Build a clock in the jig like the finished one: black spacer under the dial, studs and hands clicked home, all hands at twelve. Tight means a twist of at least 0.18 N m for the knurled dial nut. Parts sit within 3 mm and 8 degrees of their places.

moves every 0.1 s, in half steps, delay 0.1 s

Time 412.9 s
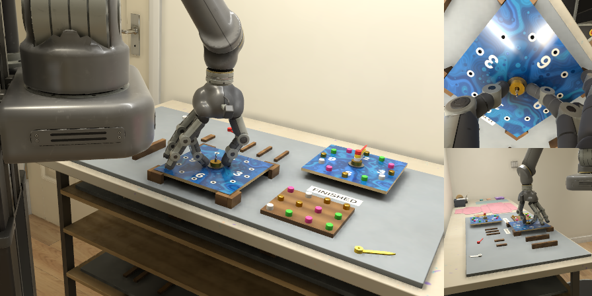C521 R503605505500600500402500481029t500473676i530606671m500524678r470605671e445456497

R500500500500488500500t500498500
R500500500500446500500
R499500498500406500500
R502500499500390500500
R502500499500386500500i500505497r500506497
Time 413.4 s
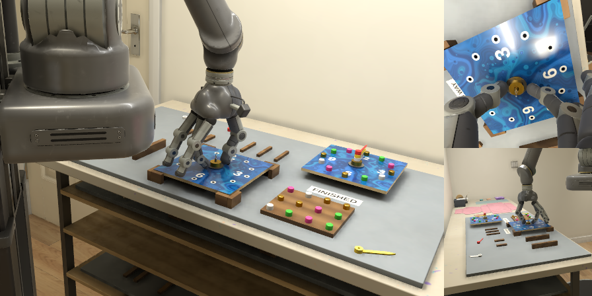C521 R503605505500600500430500428031t500471676i530606671m500525678r470605671e452452493

R502500499500386500500
R502500499500388500500r500504497
R502500499498388501500t500500499
R500500500498388501500t500501500i500502499r500501499
R500500500501388502500
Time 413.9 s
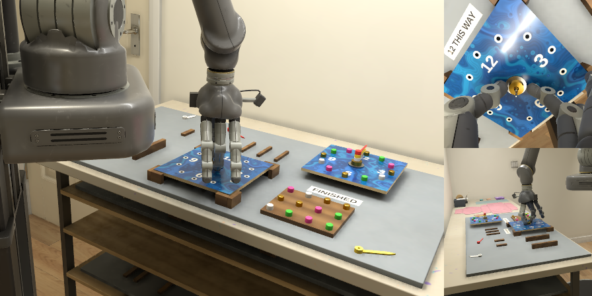C521 R503605505500600500533500406030t500471676i530611668m500525678r470610668e466447486

R502500499501388502500i500501499
R503500501500388500500
R501500502500388500500i500503498r500503498
R501500502500388500500
R500500500500388500500
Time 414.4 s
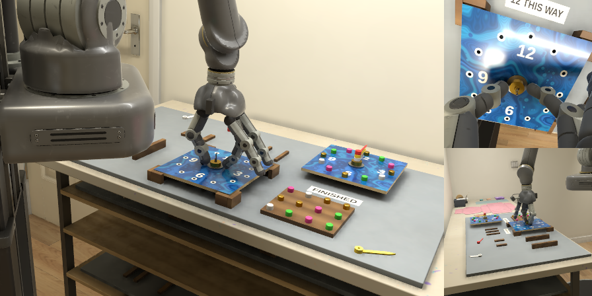C521 R503605505500600500597500476030t500472676i530614666m500525678r470613666e475445481

R500500500500388500500
R498500501498390501500i500501499
R500500500498390501500t500499500i500502498
R500500500500388500500r500502499
R498500501501388502500t500500499i500504496r500505496
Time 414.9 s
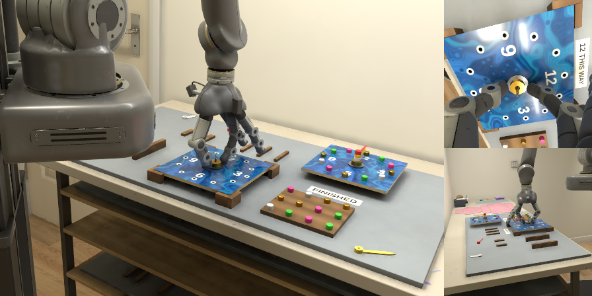C521 R503605505500600500566500575030t500472676i530616664m500525678r470614665e483444475

R498500501500388500500
R500500500500388500500t500501500i500505496m500501500r500505496
R498500501500388500500i500505496r500505496
R500500500500390500500i500505496r500505496
R499500498500388500500
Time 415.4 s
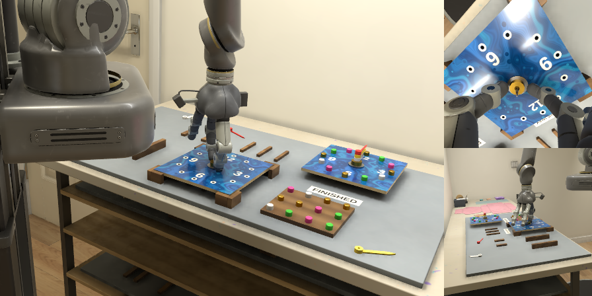C521 R503605506500600500462500593030t500472676i530622659m500525678r470622660e492445470

R499500498500388500500r500502498
R499500498500390500500
R499500498500388500500r500501499
R499500498500388500500
R499500498500390500500e526510481
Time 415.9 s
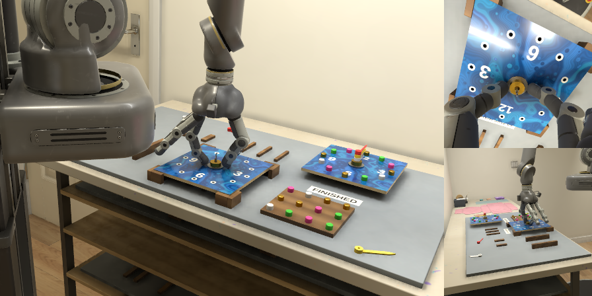C521 R503605505500600500400500509030t500472676i530624657m500526678r470624657e502446463

R499500498500394500500
R500500500500396500500
R502500499500400500500
R502500499500434500500
R500500500500476500500
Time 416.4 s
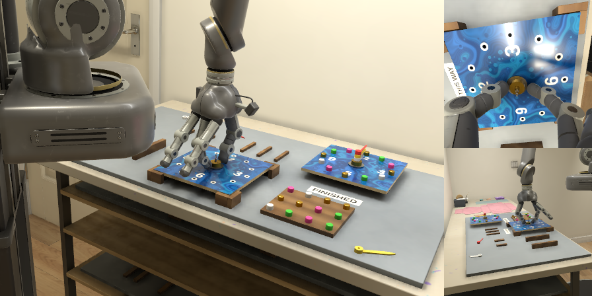C521 R503605505500600500438500422030t500472676i530624657m500526678r470625657e510450457

hold
hold
Rt500503500m500498500
Rt500511500m500489500
Rt500506498i500499501m500490497r500498502
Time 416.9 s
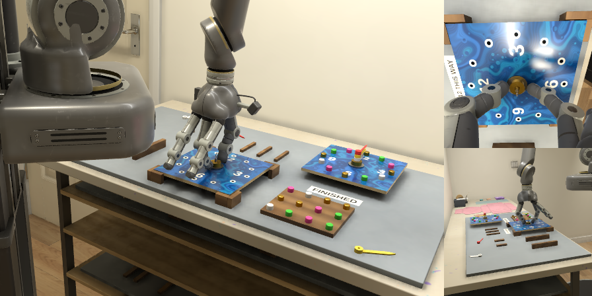C521 R503605505500600500441500419028t500473676i530624657m500525678r470625657e510450457

Rt500517493i500494505m500475489r500493506
Rt500527486i500493506m500460477r500493506
Rt500533483i500492506m500455472r500492506
Ri500492506r500492506
R499502498t500533484i500492506m500453471r500492506
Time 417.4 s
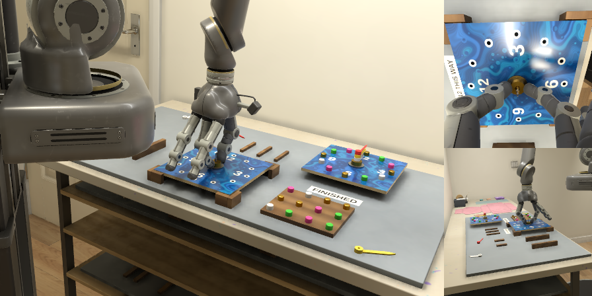C521 R503605505500600500441500419018t500478675i530617663m500519677r470617663e510450457

R499504498500504500500t500532484i500492505r500492505
R499504498500536500500i500492505r500492505
R499504498500580500500i500492505r500492505
R498504501499602498500i500492505r500492505
R498504501501606497500i500492505r500492505
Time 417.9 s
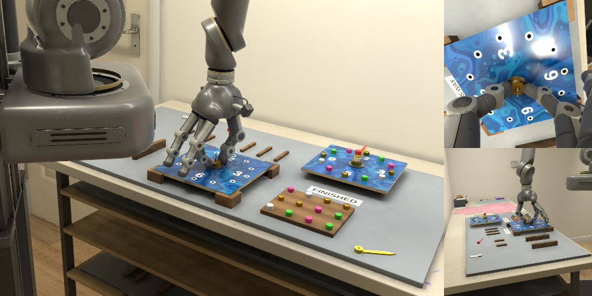C521 R503605505499600499414499448018t500478675i530605671m500519677r470605671e509449458

R498504501502608499500
R498504501500608500500
R500504500499606498500
R501504502499606498500
R501504502501608497500
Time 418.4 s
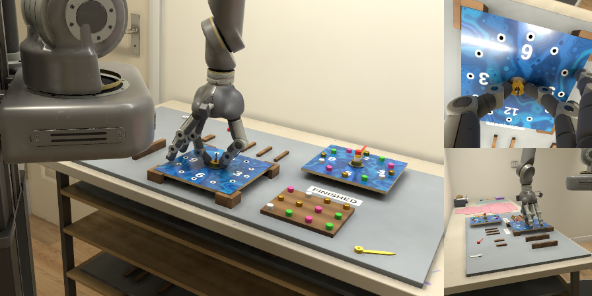C521 R503605505499600500411500546018t500478675i530598675m500519677r470598675e501447464

R501504504499608498500
R501502504499606498500
R503502501499606498500
R503502501499608498500
R504502501499608498500
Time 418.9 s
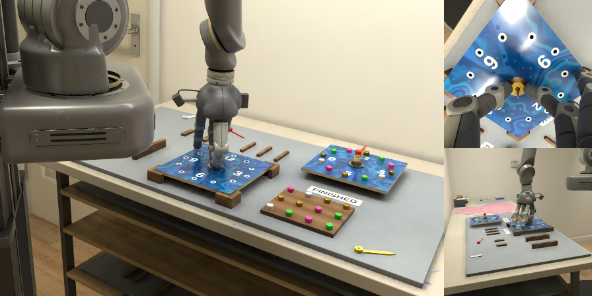C521 R503605505499600500493500600017t500479674i530598675m500519677r470598675e493445470

R504502501500606500500
R502502499500606500500
R502502499498608501500
R502502499498606501500
R503502497500606500500
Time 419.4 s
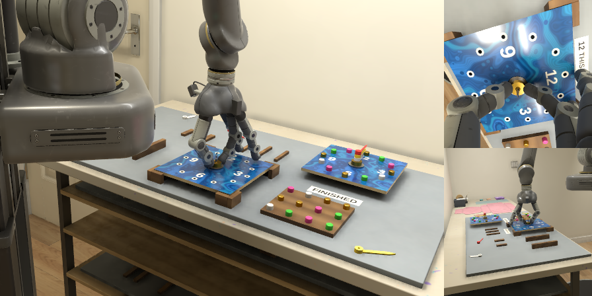C521 R503605505499600500582500557017t500479674i530598675m500519677r470598675e485444475

R503502497499606498500
R501502497498586501500
R501504497498562501500
R501504497500550500500m500453470
R501504496500548500500
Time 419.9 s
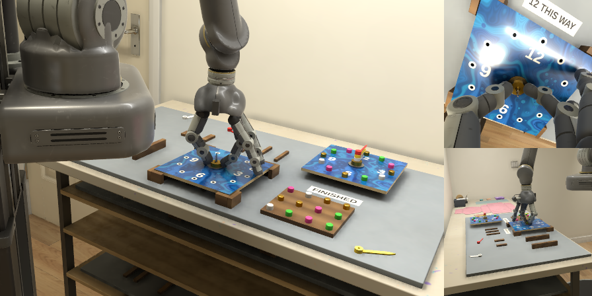C521 R503605505500600500598500481016t500479674i530598675m500519677r470598675e478445479

R501504496500548500500
R501504496500548500500
R501504496498546501500
R499504496498548501500
R499504496500548500500
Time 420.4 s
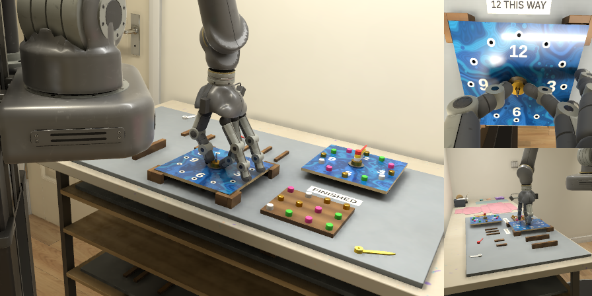C521 R503605505500600500581500441016t500479674i530598675m500519677r470598675e474445481

R499504496500548500500
R499504496498538501500
R499504496498526501500
R499506496498518501500t500529486m500452469
R497508497499516503500t500522490m500459475
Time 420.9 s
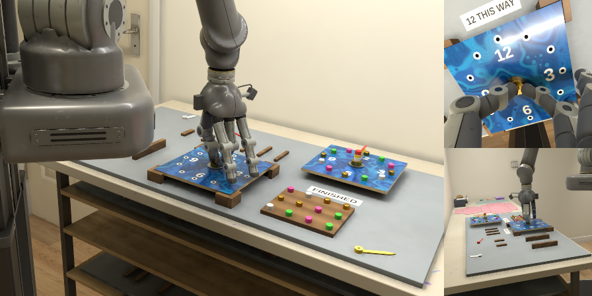C521 R504605505501600501557500418004t500486671i530598675m500513675r470598675e470445483

R495510497499516503500t500524488m500460475
R495510497500518500500m500459474
R495510497498528501500
R495510497498540501500
R495510497498546501500
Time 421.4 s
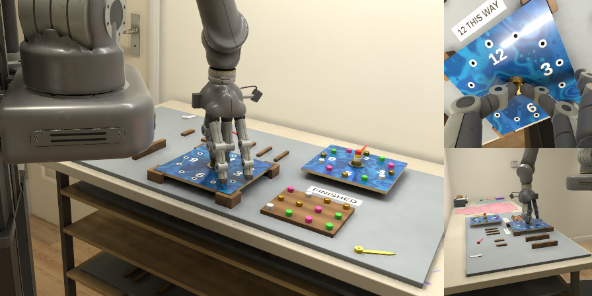C521 R504604505500600501538501408004t500486672i530598675m500513675r470598675e468445484

R496510499498548501500
R496510499498548501500
R496510499498548501500
R496510499498548501500
R496510501498546501500
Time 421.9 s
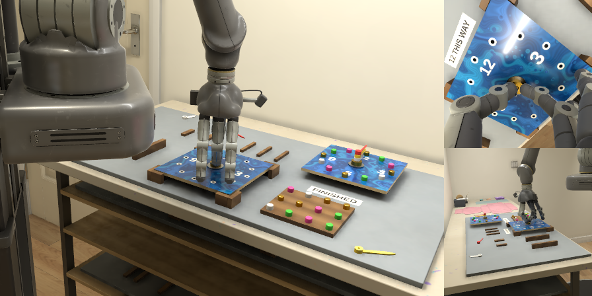C521 R504604505500600501494501400004t500486672i530598675m500513675r470598675e463447487

R496510501498548501500
R496510501498548501500
R496510501500538500500
R496510501501526502500
R496510501499520503500e488514516
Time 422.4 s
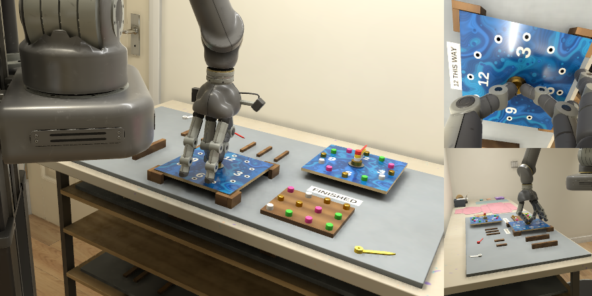C521 R503604505501600501457501410004t500486672i530598675m500513675r470598675e457449490

R501500502500498500500
hold
hold
hold
hold
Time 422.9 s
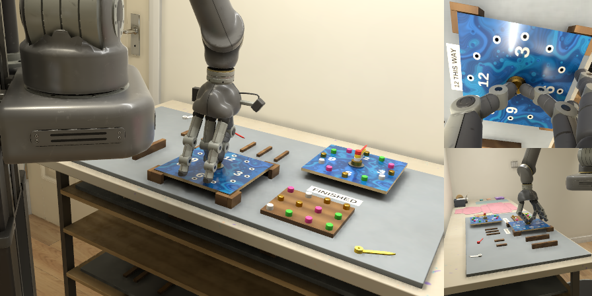C521 R503604505500600501457501410004t500486672i530598675m500513675r470598675e457449490

R500500500
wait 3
Rt500525486
Rt500520490i500504498m500466479r500504497
Rt500505498i500513492m500486493r500513492
Rt500490502i500519488m500507501r500519488
Rt500486504i500517489m500513503r500519488
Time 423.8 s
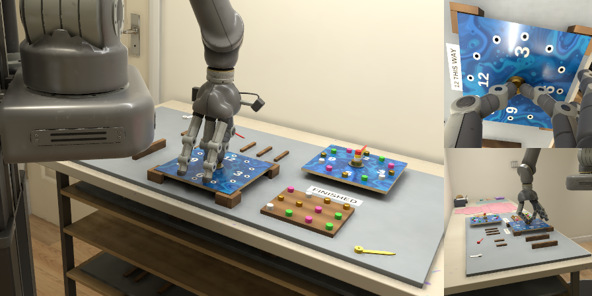C521 R503604504501600501457501410004t500485673i530609669m500512675r470609669e457449490

Rt500484504i500514490m500516503r500515489
Rt500484504i500508493m500511503r500509492
Rt500491502m500504501
Rt500499500i500504496r500504496
R500490500t500503499m500499499
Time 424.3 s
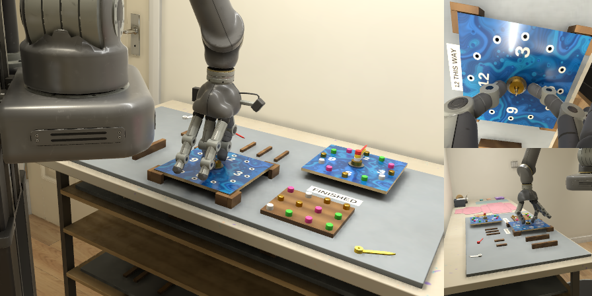C521 R503604505500600501457501410035t500469677i530622659m500527679r470621660e457449490

R502478499500498500500
R512476492500472500500m500499500
R528480483500438500500
R537484478500416500500r500505496
R535486478500408500500
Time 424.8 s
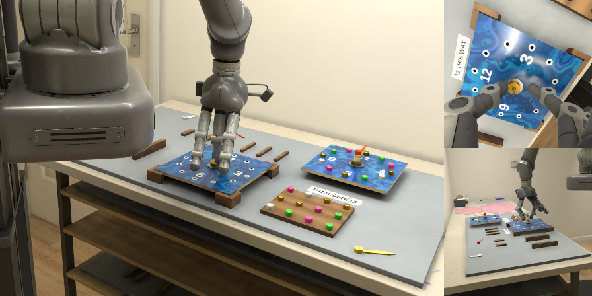C521 R509599502500600501497501400031t500472676i530625657m500526678r470622660e463444483

R530488482500406500500
R528488483498406501500r500501499
R526488483498408501500
R524490484500408500500
R525490486500406500500
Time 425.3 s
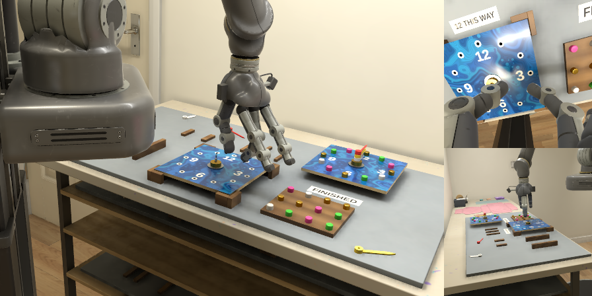C521 R515596497499600500571501430031t500472676i530625657m500526678r470625656e473440476

R525490486500408500500
R523490486500408500500
R523490486500408500500
R522490485500408500500
R522492485500406500500
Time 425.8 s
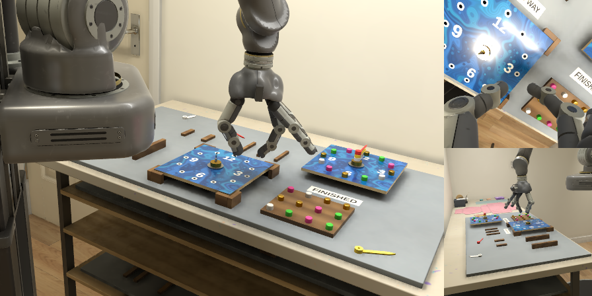C521 R522593493500600500599500513031t500472676i530625657m500526678r470625656e482438466

R523490486500406500500
R523490486500408500500
R522490485500408500500
R524490484500408500500
R527490485500406500500
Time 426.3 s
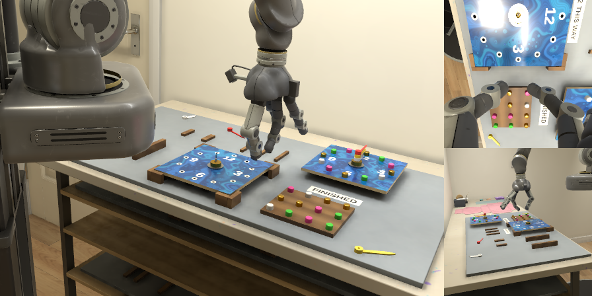C521 R529590489500600500550500587031t500472676i530625657m500526678r470625656e490437457

R527490485500406500500
R526490481500408500500
R529488480500408500500
R533486479500410500500
R537484478500412500500e518502465
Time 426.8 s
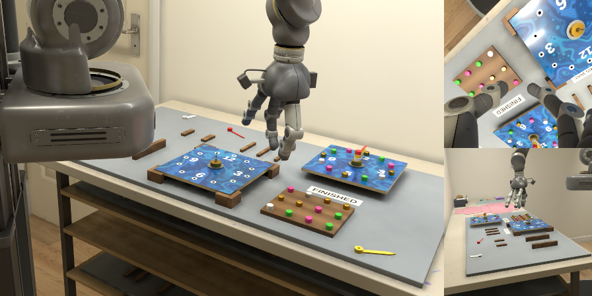C521 R537587485500600500462500592031t500472676i530625657m500526678r470625656e497437446

R526488483500440500500
R513496494500476500500
R502500499
hold
hold
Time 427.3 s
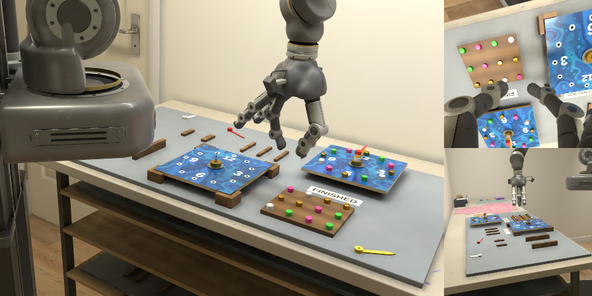C521 R541585482500600500431500573031t500472676i530625657m500526678r470625656e500437440

Rt500495502m500505501
Rt500477506m500523505
Rt500458506m500546504
Rt500445500m500552500
Rt500456496m500544495
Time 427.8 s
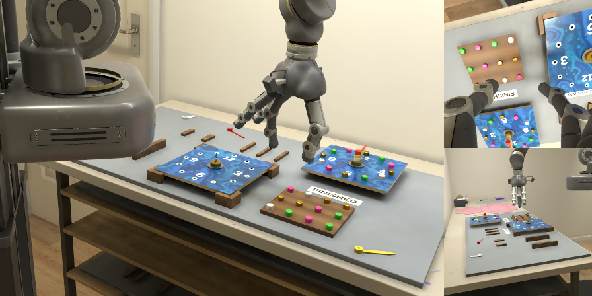C521 R541585482500600500432500573087t500446682i530625657m500556684r470625656e500437440

Rt500473495
Rt500485495
hold
Rt500497498m500500499
R500502500500502500500t500507499m500491500
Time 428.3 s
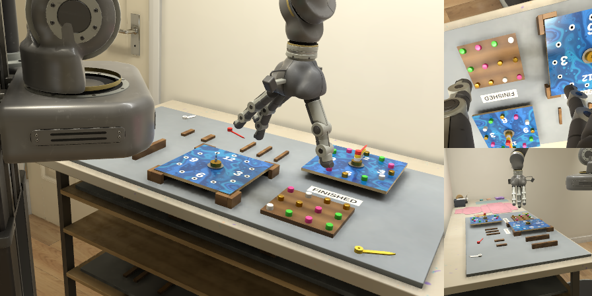C521 R541585482500600500432500573153t500409677i530625657m500590679r470625656e500437440

R501506497500504500500t500510499m500489499
R503508495500506500500t500510499m500489499
R501506496500506500500t500509499m500490499
R501506497500506500500t500507500m500488500
R503506497500506500500t500507500m500487500
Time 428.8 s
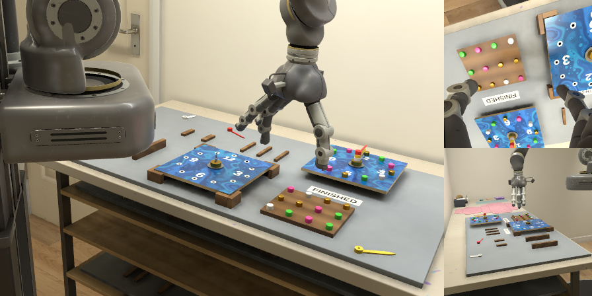C521 R541587481500600500435500576129t500422676i530625657m500574678r470625656e500437441

R503508497500504500500t500506499m500487500
R501508496500504500500t500507499m500488500
R501506496500506500500t500507499m500487500
R501506496500506500500t500508500m500487500
R503508497500506500500t500509500m500488497
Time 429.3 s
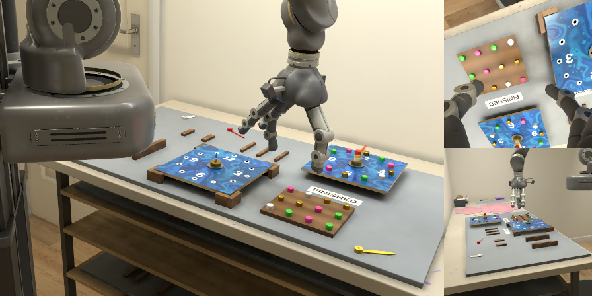C521 R542589480500600500440500580097t500433676i530625657m500553678r470625656e502438441

R503508497500506500500t500510500m500488491
R501506497500506500500t500510500m500487485
R501506496500504500500t500510500m500488485
R503506495500504500500t500510500m500489490
R503506497500506500500t500510498m500489496
